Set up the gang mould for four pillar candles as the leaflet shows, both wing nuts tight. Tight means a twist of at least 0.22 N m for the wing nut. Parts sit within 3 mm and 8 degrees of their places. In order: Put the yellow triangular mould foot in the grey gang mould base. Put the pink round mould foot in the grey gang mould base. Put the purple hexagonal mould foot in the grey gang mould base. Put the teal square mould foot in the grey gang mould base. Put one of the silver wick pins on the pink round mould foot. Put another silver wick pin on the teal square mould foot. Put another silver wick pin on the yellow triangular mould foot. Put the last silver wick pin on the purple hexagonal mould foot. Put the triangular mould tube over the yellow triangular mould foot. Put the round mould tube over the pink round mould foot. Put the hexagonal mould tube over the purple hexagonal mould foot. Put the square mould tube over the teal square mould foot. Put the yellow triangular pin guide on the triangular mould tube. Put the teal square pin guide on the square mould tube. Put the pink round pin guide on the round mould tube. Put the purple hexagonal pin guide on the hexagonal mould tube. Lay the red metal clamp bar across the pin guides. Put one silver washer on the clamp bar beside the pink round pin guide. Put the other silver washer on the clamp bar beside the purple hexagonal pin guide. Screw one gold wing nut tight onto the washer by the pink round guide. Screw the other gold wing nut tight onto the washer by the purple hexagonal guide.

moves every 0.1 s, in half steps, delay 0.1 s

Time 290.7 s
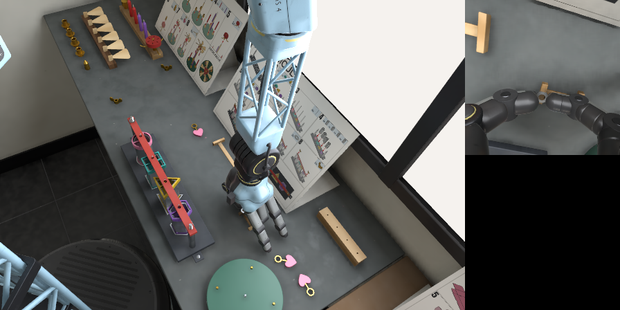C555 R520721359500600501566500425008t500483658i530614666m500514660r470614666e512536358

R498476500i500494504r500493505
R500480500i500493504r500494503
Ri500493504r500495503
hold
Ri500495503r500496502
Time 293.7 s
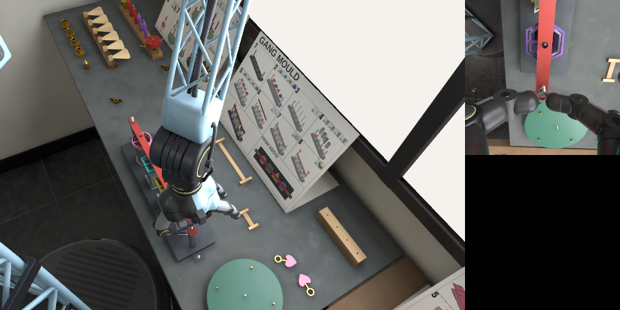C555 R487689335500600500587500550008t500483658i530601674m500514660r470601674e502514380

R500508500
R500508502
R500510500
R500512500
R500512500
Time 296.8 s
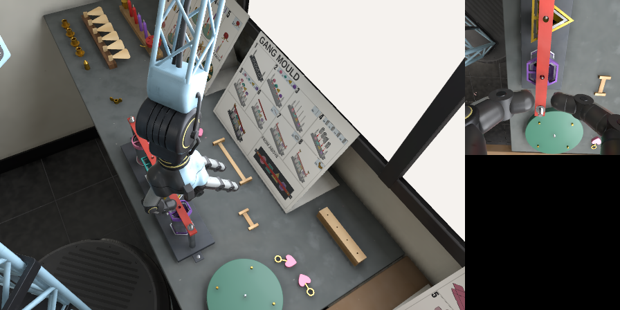C555 R481685345500600500587500549024t500476662i530622659m500523665r470622660e496510391

Rt500439511i500472517m500556511r500473516
R498500500t500456501i500479511m500539501r500479511
Rt500477496
Rt500488496m500511497
Rt500494498
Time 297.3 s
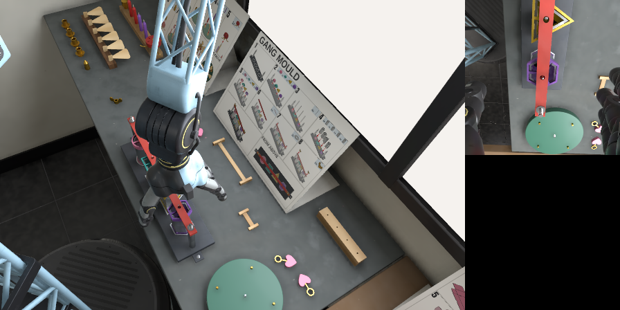C555 R481685346500600500587500550149t500412678i530591678m500584680r470592678e496510391

R498498502t500498499i500498500m500501499r500497500
R492488512500502500500t500504499i500495500m500494499r500494500
R484478528t500508500i500492500m500490500r500492500
R468486558500506500500t500510500i500490500m500490500r500491500
R453500584500510500500t500510500i500490500m500490500r500490500
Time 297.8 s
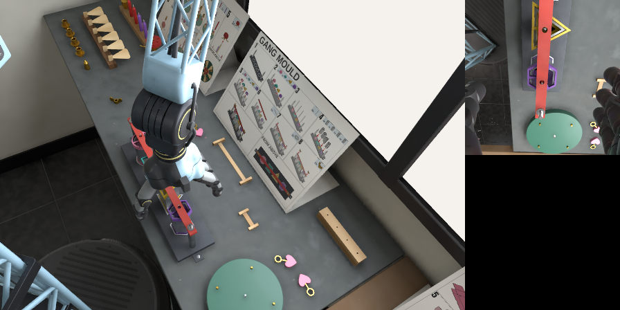C555 R478682350500600501588500548143t500415676i530583678m500580678r470583678e494507393

R445510601500514500500t500509500i500490500m500490500r500489500
R440514608500516500500t500507500i500490500m500489500r500489500
R438516608500516500500t500506500i500489500m500489500r500489500e430510591
R438518606502518500500t500506499i500489500m500489500r500489500
R440518608502520498500t500507499i500489500m500489500r500489500
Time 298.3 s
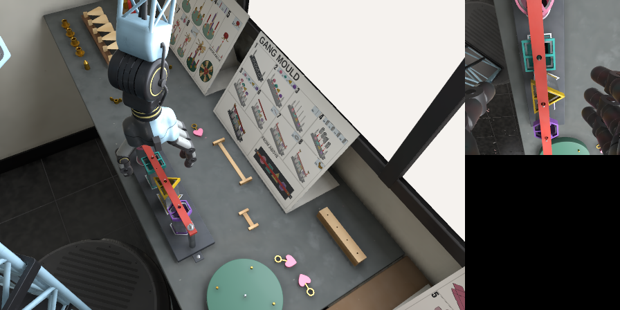C555 R463685376500600500593500536115t500426677i530567678m500564678r470566678e479508414

R440518608502520498500t500508499i500489500m500489500r500489500
R440518608500520500500t500509500i500489500m500488500r500489500
R438518606500522500500t500510500i500489500m500488500r500489500
R440518606502522500500t500510500i500489500m500488500r500488500
R440518606502522500500t500510500i500488500m500489500r500488500
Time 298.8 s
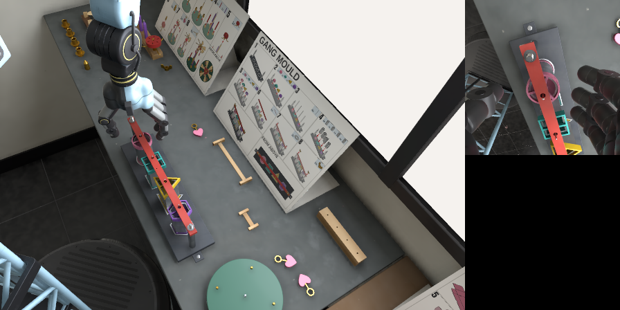C555 R447690405502600500599498516086t500438676i530550678m500547678r470550678e460509433

R440518608502520500500t500510500i500488500m500495500r500488500
R438518608500520500500t500510500i500495500m500495500r500495500
R438516608500520500500t500511500i500495500m500496500r500495500
R438516608500518500500t500511500
R442520605502516498500t500507500i500499500m500499500r500499500
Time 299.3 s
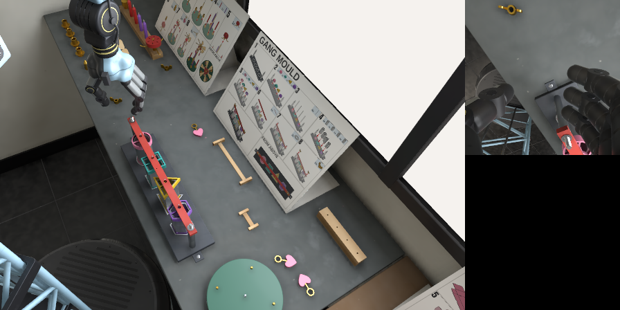C555 R431695433502600500600498497062t500452676i530538678m500537678r470538678e439510446

R443524603502514498500t500502499i500497499m500497499r500497499
R450530589502510500500t500501500i500499500m500499500r500499500
R460536568500506500500t500504500i500499500
R480542539500504500500t500502500i500499500
R491542516t500505499i500497499m500498499r500498499
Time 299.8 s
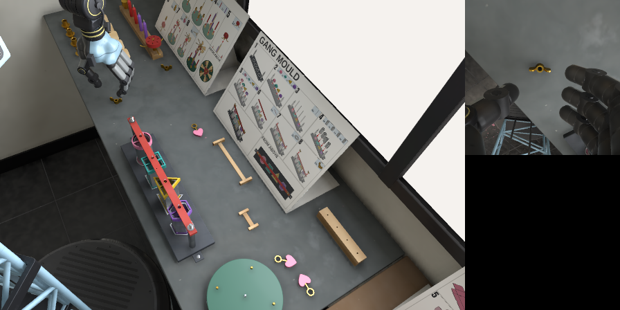C555 R419704456503600499599497486054t500459676i530536678m500536678r470536678e416519456

R500528502t500502500i500500499m500501500r500501500
Rt500502500i500499500m500499500r500499500
Ri500502500m500501500r500501500
Rt500501500i500501501
R500502500m500501500
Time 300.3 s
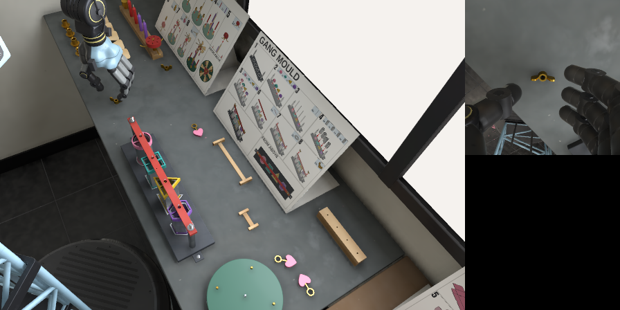C555 R418708457503600499599497486051t500461676i530535678m500535678r470535678e416522457

R502522500
R502542500502498500500
R502546500
R500534502
R500524500
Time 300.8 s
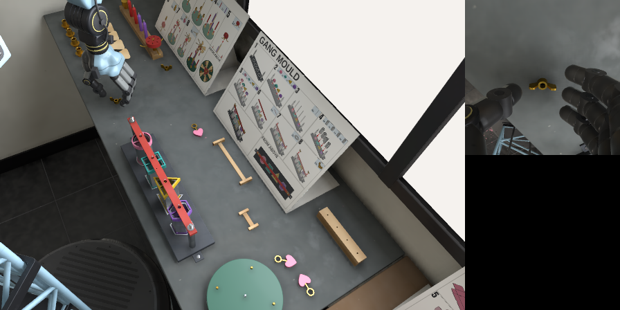C555 R419716457503600500599497487051t500461676i530536678m500536678r470536678e418531458

R500516500
R500512500
R500508500
hold
hold
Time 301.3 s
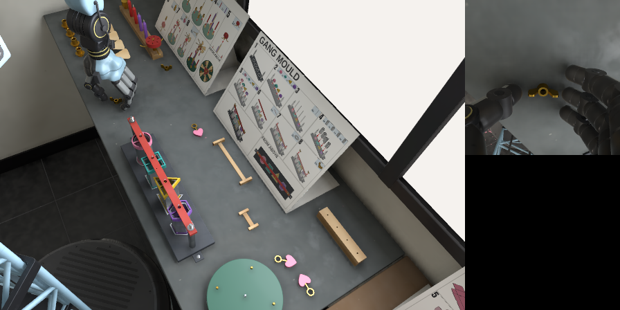C555 R419719457503600500599497487051t500461676i530536678m500536678r470536678e418534458

hold
Rt500503500i500496500m500497500r500497500
R502500500t500505500i500494500m500495500r500496500
Rr500496500
Rt500505500i500494500m500495500r500496500
Rt500504500m500495500r500496500
R500498498t500504500r500496500
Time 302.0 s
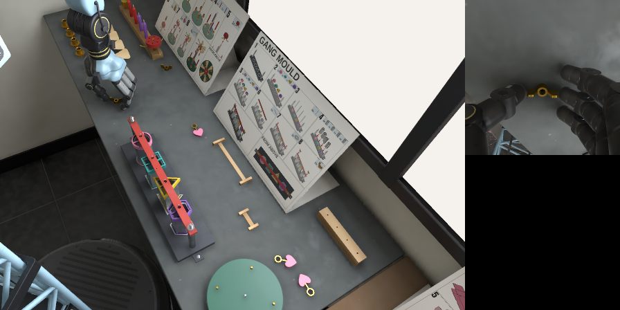C555 R419719457503600500599497487041t500467676i530529678m500530678r470531678e418534458

Rt500501500m500499500r500500501
Rt500505499i500497499m500498499r500499500
Rt500508498i500496499m500496499r500498499
Rt500509498i500496499m500495499r500497499
R500498500t500508498i500496499m500493499r500496499
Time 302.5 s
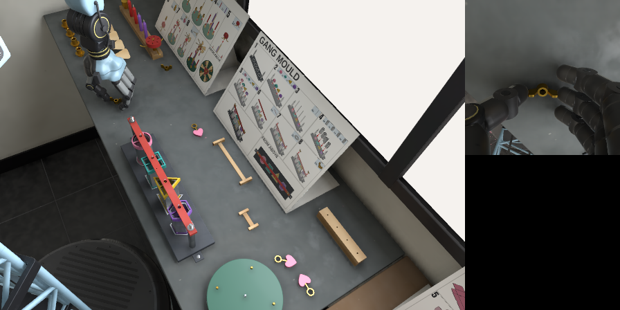C555 R419719457503600500599497487036t500470675i530525678m500530678r470528677e418534458

R500494500i500496499m500491498
R500488500r500497500
R500482500
R500478500t500505499m500492498r500499500
R500476500t500503499i500501500m500493498r500501500
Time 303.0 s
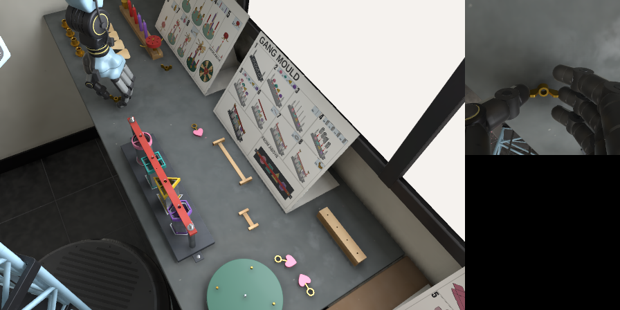C555 R419716457503600500599497487036t500472675i530521677m500530679r470524677e418531458

R500480500t500502500i500502501
Rt500501500m500494499r500502501
hold
hold
R503480495i500501500m500495499r500501500
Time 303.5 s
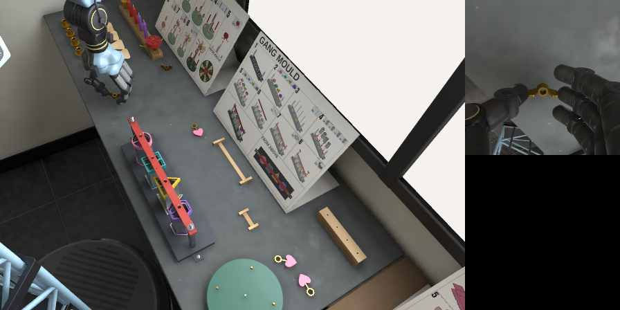C555 R419713457503600500599497487037t500470676i530522677m500530679r470526678e418528457

R508456488500498500500t500501500
R521440465500488500500m500496499
R533436439500476500500i500501500e537438475
R544436421500466500500
R550438411500458498500m500495499
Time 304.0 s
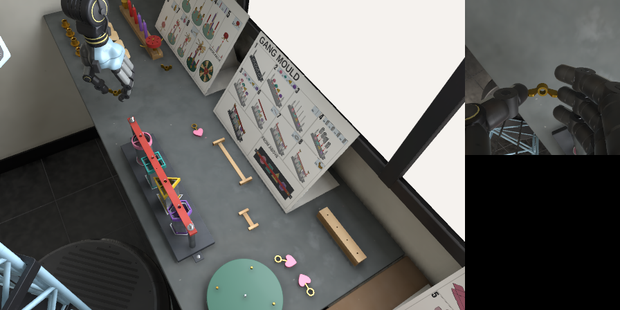C555 R424700448503600501600497499037t500469676i530523677m500529679r470527678e422517454

R551442407498454498500
R550444405498452498500t500502499
R551446407500454498500t500503499
R549448409500460500500
R543458419498468500500t500504499i500499500m500495499
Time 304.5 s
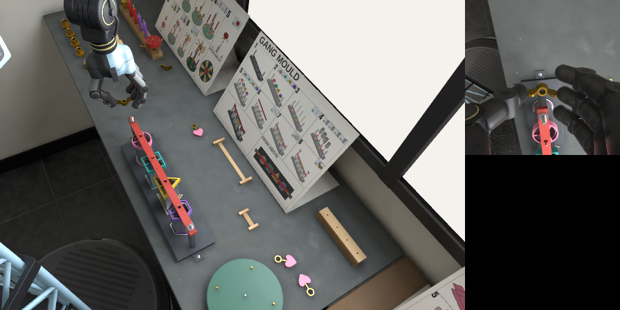C555 R437685423504600503591495540037t500469676i530524678m500529678r470527678e435503445

R536472430498478498500r500499500e528482479
R525494455500488498500t500505499e517504494
R513512475500494500500t500504499e513520503
R506514490e505518505
R503506497t500503499m500495499e499504504
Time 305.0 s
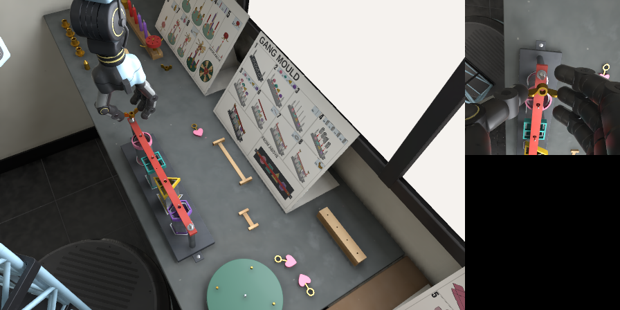C555 R444682410503600503584495554036t500470676i530523677m500529679r470526678e443501440

Rt500502499m500496499r500501500e497500503
Rt500502500i500501500
R498500502
R494502510500500498500m500495499
R487506517t500503499
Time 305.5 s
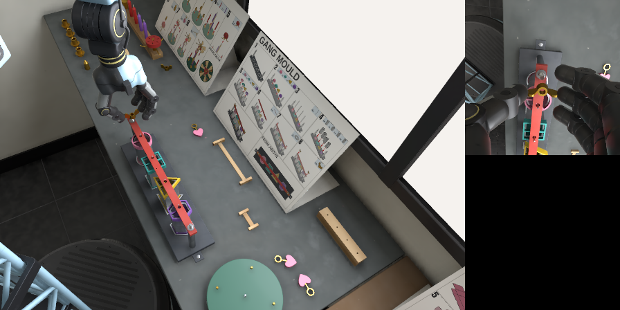C555 R444682410504600503584495553037t500469676i530524678m500529679r470527678e443501440

R489508513i500499500
R495508505m500496499
R502508500
R502508500
R500508500
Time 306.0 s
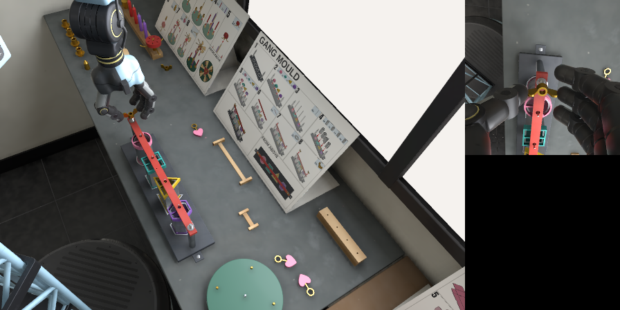C555 R443684412504600503584495553037t500469676i530523677m500529679r470527678e440503443

R498508500m500495499
R500508500
R500510500
R500510500
R500508500
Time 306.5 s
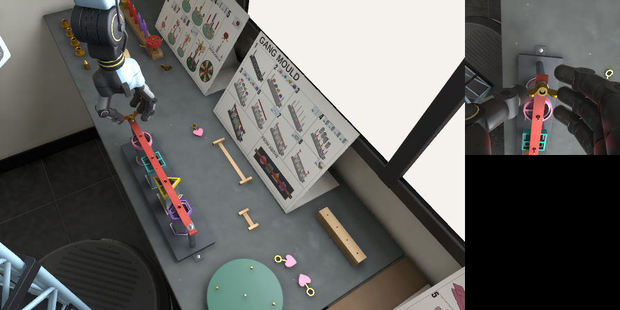C555 R443687412504600503584495553037t500469676i530523677m500529679r470527678e440506444

R500504500
hold
hold
R505504493497500505500t500501500m500498499
R513504487494500510500t500499500m500499500
R530504487i500501500m500501500r500501500
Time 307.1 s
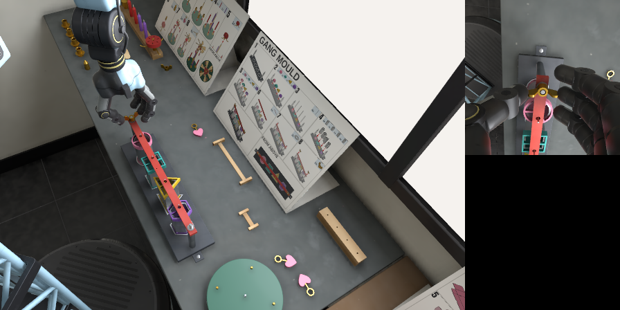C555 R443687412503600502584496553037t500470676i530523677m500530679r470527678e442507443

R538500494
R522498505t500498500i500502500m500502500r500502500
R500498518t500495500i500509500m500504500r500505500
R484500528i500509500r500506500
R479500533500498500500
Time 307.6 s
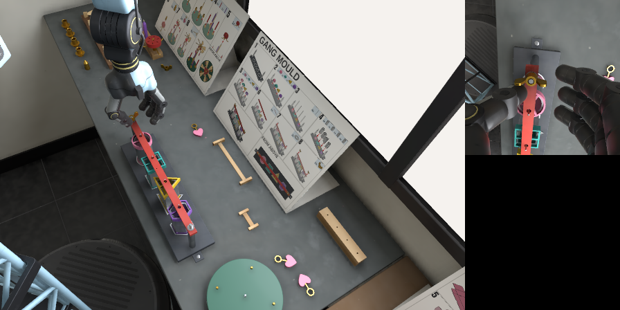C555 R448688412500600500584500554041t500467676i530526678m500531679r470529678e450506438

R487500542500496500500i500504500
R505500548500494500500t500499500
R527500539500492500500m500500499
R544500521500492500500
R544500496500492500500t500503499
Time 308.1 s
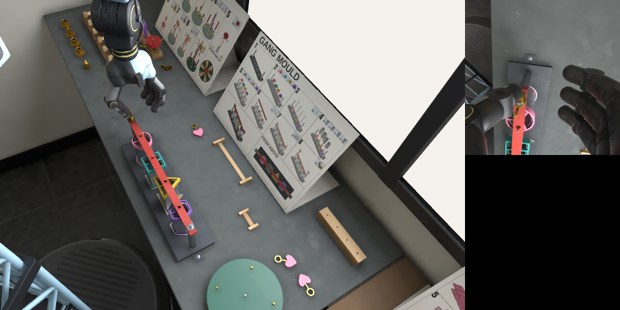C555 R448688422500600500582500557049t500461676i530533678m500533678r470534678e447504439

R539500475500492500500t500504499
R521500454500492500500t500503499
R499500451500492500500t500502500
R472502459500490500500
R456502477500490498500t500498501
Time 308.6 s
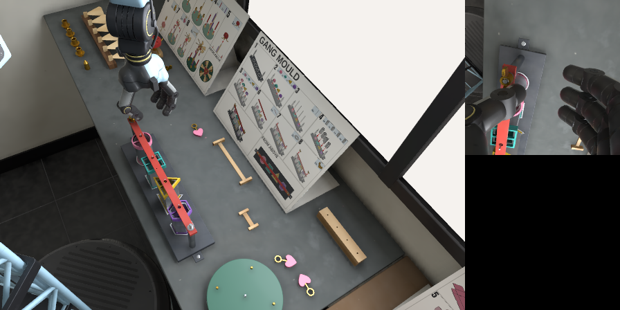C555 R454688416500600500578500562043t500467675i530534678m500533678r470534678e454504435

R449502501500490498500t500496501
R454502525500492500500t500496501
R473500543500492500500t500495501
R497500550500492500500t500497501
R520500543500492500500
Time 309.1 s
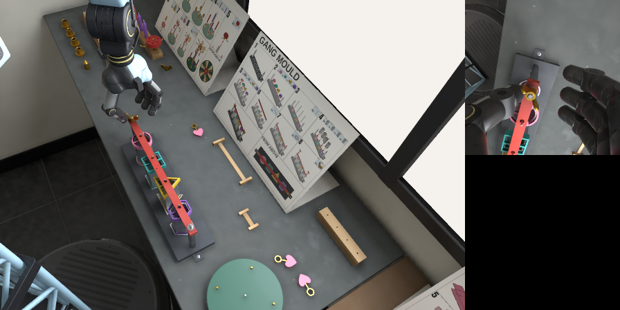C555 R445688418500600500573500568047t500463676i530534678m500533678r470534678e444505442

R539500528500494500500t500501500
R546500504500494500500t500503500
R543500480500492500500t500505499
R529500457500490500500
R507500449502490500500t500503499
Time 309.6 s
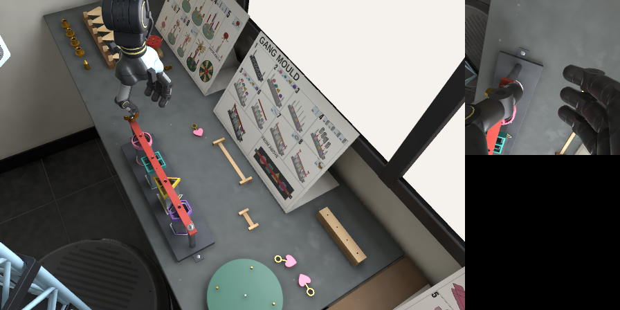C555 R452688423500600500568500573047t500463676i530534678m500533678r470534678e449504438

R478500456500490500500e474512520
R457502473500492500500t500498501e452514533
R448502497500492498500t500497501e444510535
R453502517500492498500t500496501e445504531
R469500536500492500500t500496501e457496520
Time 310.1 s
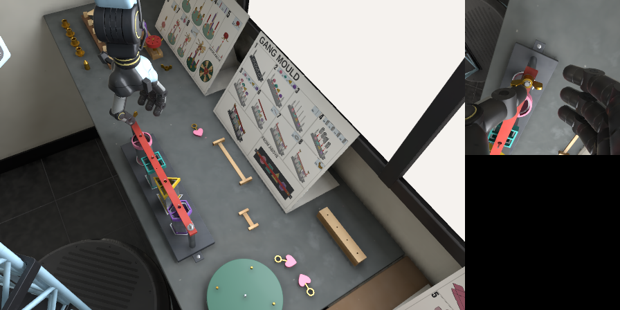C555 R447688415500600500563500578043t500467676i530534678m500533678r470534678e444506442

R488500548500492500500e479492507
R514500546500492500500e506490492
R534500533500492500500e525492484
R543500511500492500500t500503499e538494479
R544500488500492500500t500504499e537498481
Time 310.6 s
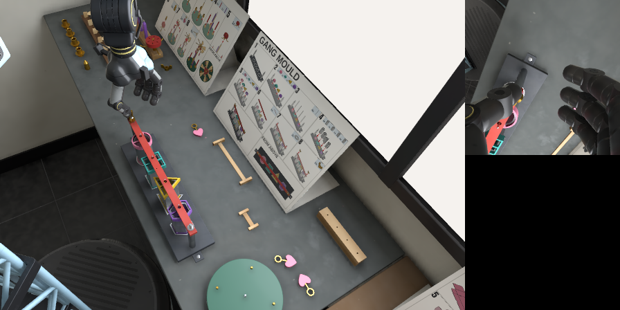C555 R446688424500600500557500582050t500461677i530534678m500533678r470534678e441505443

R534500462500492500500t500503499
R514500452500492500500
R486500454500490500500
R462502466500490500500
R450502487500492500500t500497501
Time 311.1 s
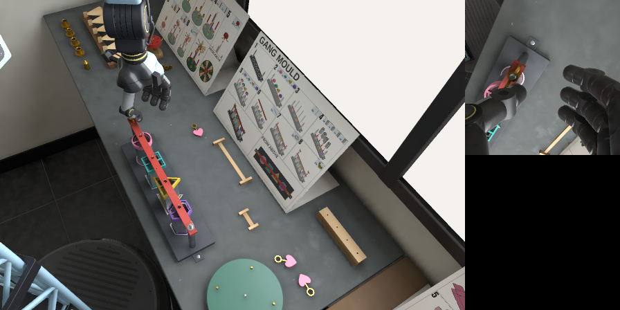C555 R451688417500600500551500586043t500467675i530534678m500533678r470534678e446505441

R449502509500492500500t500496501
R462500533500492500500
R482500547500492500500
R509500547500492500500
R529500539500492500500
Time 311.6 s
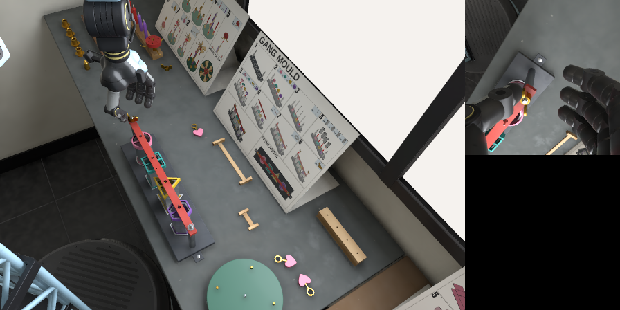C555 R442688421500600500544500590048t500462676i530534678m500533678r470534678e435506446

R542500515500492500500
R546500494500492500500t500504499
R536500469500492500500t500503500
R519500457502492500500t500502500
R491500453502492500500
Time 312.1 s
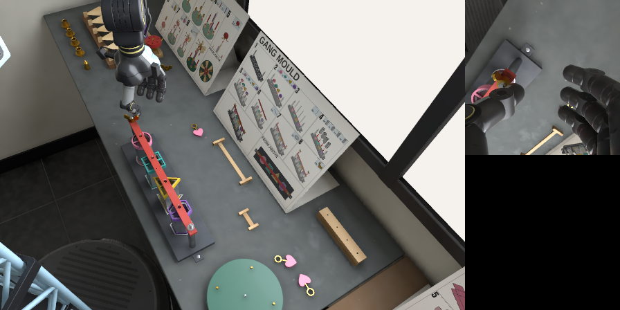C555 R451688422500600500538500593044t500466675i530534678m500533678r470534678e443505442

R468500460500492500500
R452502480500492498500t500497501
R451502499500492498500t500496501
R462500506t500495501
hold
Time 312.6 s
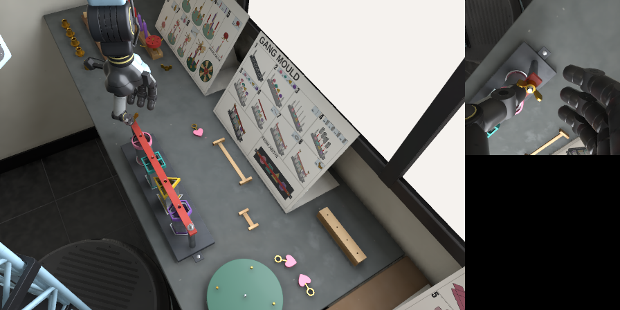C555 R443688417500600500531500595046t500464676i530534678m500533678r470534678e432508448

hold
hold
R500500498t500501499i500497500m500497500r500497500
R501500496502504500500i500494500m500494500r500493500e497506503
R502500491504506499500i500491500m500491500r500490500
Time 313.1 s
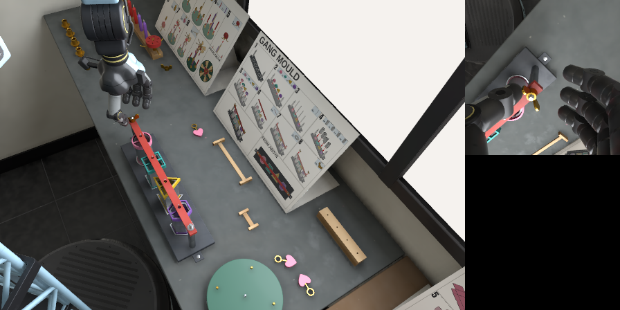C555 R442688417500600500531500595048t500462676i530533678m500533678r470533678e432508448

R504500489504506499500i500489500m500489500r500489500
R503500487504506499500i500489500m500489500r500490500
R503500487504508499500t500507499i500499500m500499500r500499500
R501500487506508499500t500501500i500501500m500500501r500499500
R502500489503506497500t500504500i500498500m500498500r500497500
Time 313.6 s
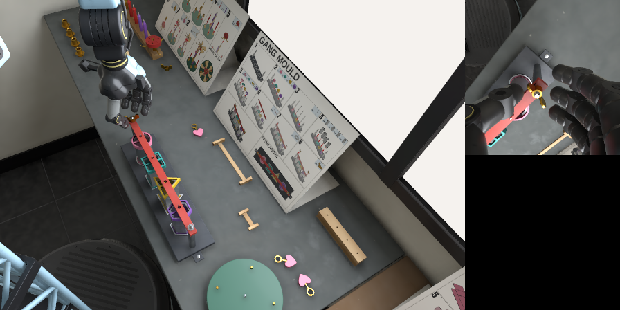C555 R442688414501600504537496593033t500464676i530520678m500520678r470520678e432509448

R502500491503504497500t500505500m500496500
R501500494502508500500t500509500i500496500
R501502496502526500500t500511500
R502500500500548500500t500505500m500499500r500499500
R498500500500566500500t500508497i500494498m500494498r500495498
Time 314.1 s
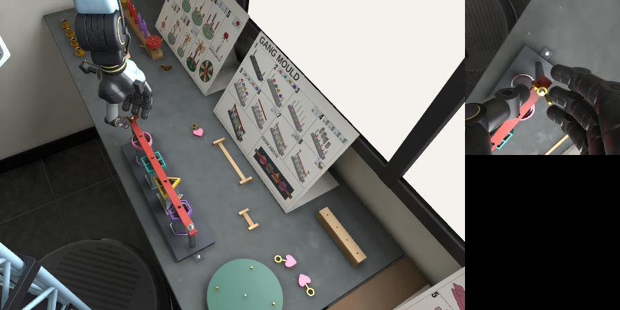C555 R443688412503600506547493588022t500473675i530518678m500518678r470518678e433511448

R500500500500578500500t500515494i500489497m500488496r500488496
R500500498500588500500t500519492i500487496m500485495r500486496
R500498500500596500500t500515494r500490497e538488477
R498498502500600500500t500510497i500494499m500486496r500494499
R498500502500600500500t500504499i500499501m500489497r500498501
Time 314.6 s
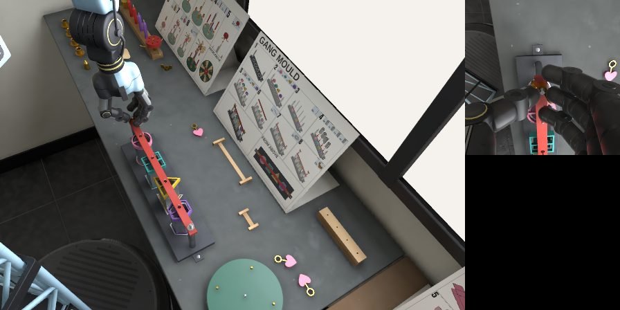C555 R443688412507600502594493534006t500486672i530506674m500515677r470504674e443508443

R500500502502600500500t500499501i500502502m500490497r500502502
R502500502502598500500t500496502i500504502m500491498r500504502
R502500502500592500500t500495502i500505502m500492498r500505502
R500502502500584500500t500496502m500493498
R500502502500572500500t500497501i500503501r500503501
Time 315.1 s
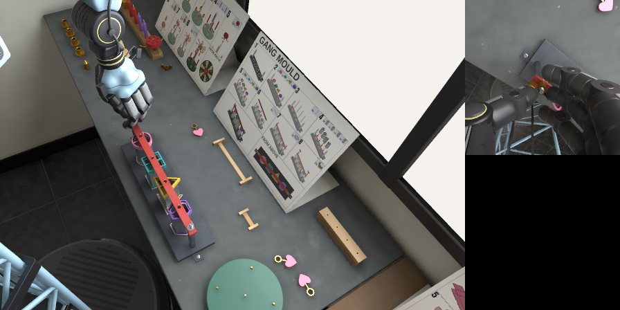C555 R443688412507600496586492449011t500481674i530508676m500515679r470506676e454506436

R500502500500558502500t500498501i500503501m500494498r500503501
R500502502500536502500t500498501
Rm500495498
hold
hold
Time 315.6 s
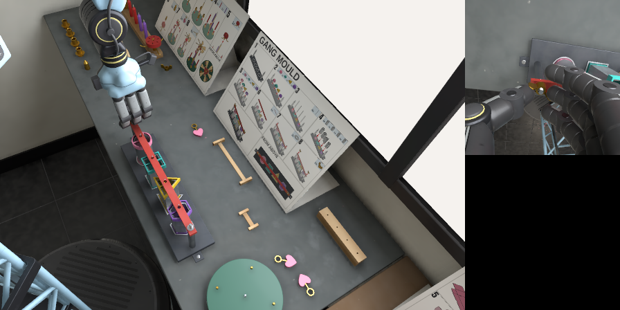C555 R443688412504600494558493419015t500478675i530511677m500516679r470510677e460506431

R500502500500484500500m500497499
R500502500500466500500m500499500
R498502500500462500500m500501500e472504521
R498500500500470500500t500499500i500501500r500501500
R500484498500484498500i500502500m500502500r500502500
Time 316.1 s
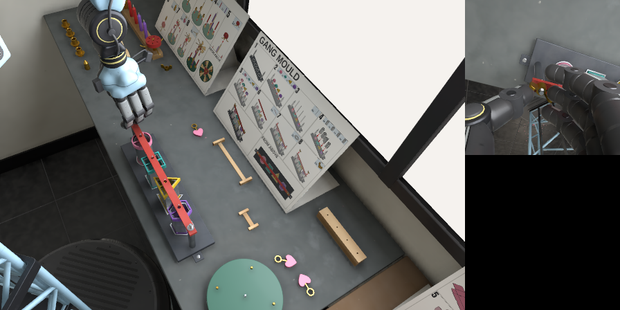C555 R443688413505600495573493432016t500477675i530512677m500516679r470510677e457506433

R502466502t500498500i500502500m500502500r500502500
R505452521500502500500t500496500i500506500m500505500r500506500
R509448547498508500500i500509500m500506499r500510500
R514462581498518500500r500510500
R518482609498526498500t500500501m500502499
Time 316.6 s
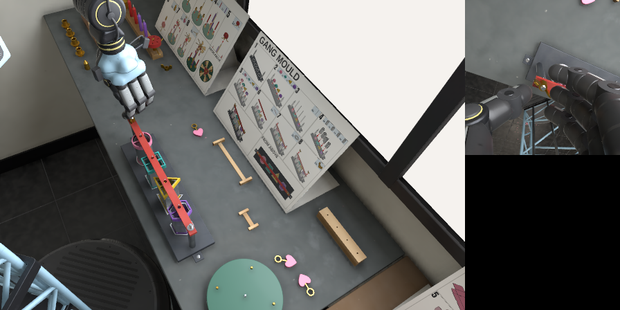C555 R444679417506600495576492435024t500474675i530517677m500521679r470516677e450496434

R521494622498534498500r500503501
R522496624498540498500t500502501i500501501
R521498622500542498500t500502500
R521498622499544496500
R521500622497544497500
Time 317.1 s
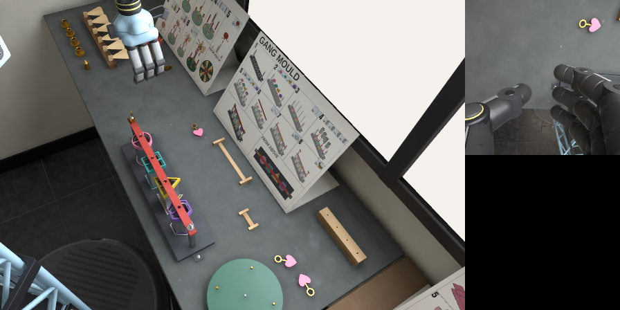C555 R449677447504600491551490415026t500474676i530522678m500523678r470522678e424494445

R521500622498544498500e409558541
R523502620498544498500e434564533
R526506617500542498500
R522522616500538498500
R520542606500534498500
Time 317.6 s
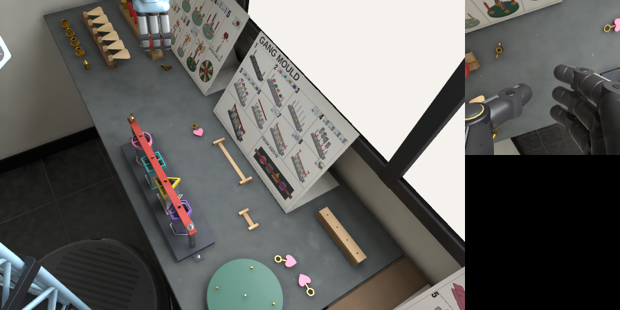C555 R455677479501599487513487402025t500475676i530522678m500523678r470522678e402510456

R516572582500524498500
R514594552500516500500
R508600525502508500500
R504590507
R500570498504500499500
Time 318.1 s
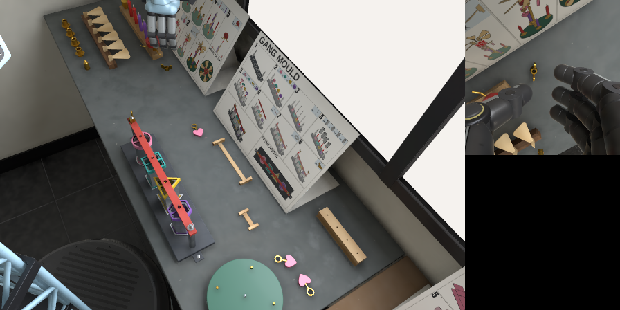C555 R459696498499599485492485401025t500475676i530522678m500523678r470522678e402539461

R501552496
R502528500
hold
hold
hold
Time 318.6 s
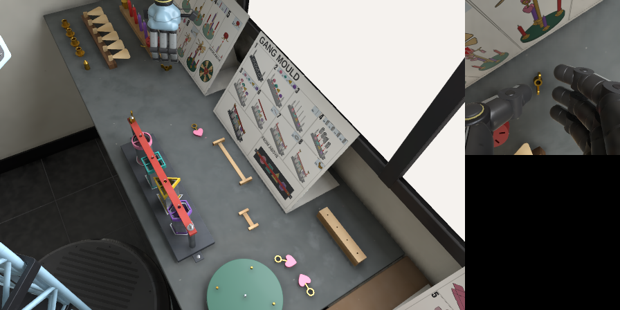C555 R459707498499599486492486401025t500475676i530522678m500523678r470522678e405548461

hold
hold
R506526499500506500500t500504500i500497500m500496500r500497500
R510548498500510500500t500506498i500497499m500497499r500497499
R507552496t500502500i500498500m500499500r500498500
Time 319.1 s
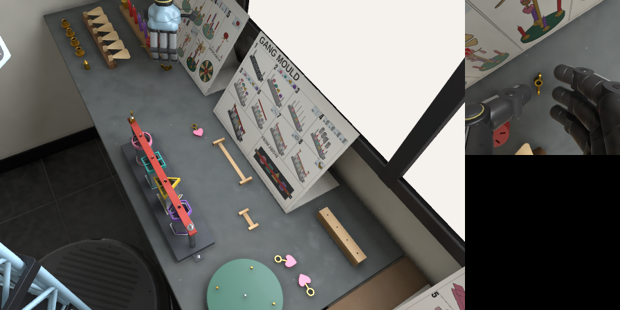C555 R460711498499599486490486402022t500476676i530521678m500521678r470521678e406553461

R502536502t500503499i500498499m500499499r500499499
R498524498t500508497i500495499m500496499r500495499
R498516500t500501500i500499500m500499500r500499500
R500512500t500502500i500499500r500499500
R502508500t500496502i500502501m500501501r500502501
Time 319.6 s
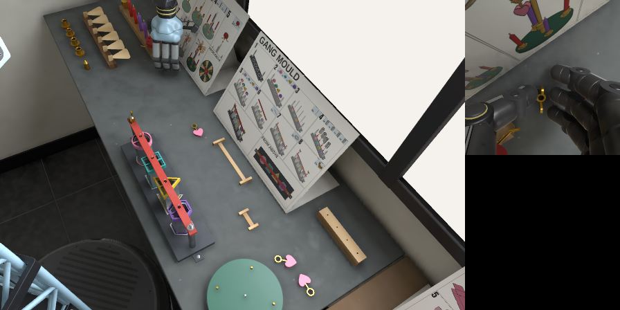C555 R460718498499599486488486402013t500482674i530517677m500518677r470517677e407559460

Rt500497501
R500500500
hold
hold
Rt500502501i500496500m500497500r500496500
Rt500504500i500495500m500495500r500495500
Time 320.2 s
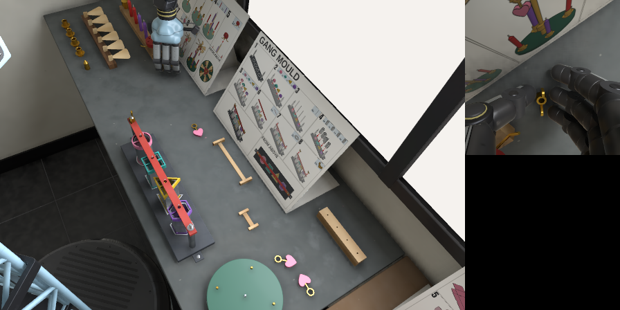C555 R460719498499599486488486402017t500480675i530519678m500519678r470519678e408560460

Ri500494500m500495500r500495500
Rt500505500i500494500m500495500r500495500
Rt500505500i500494500m500495500r500495500
Ri500494500m500495500r500495500
R500500500t500505500m500495500r500494500
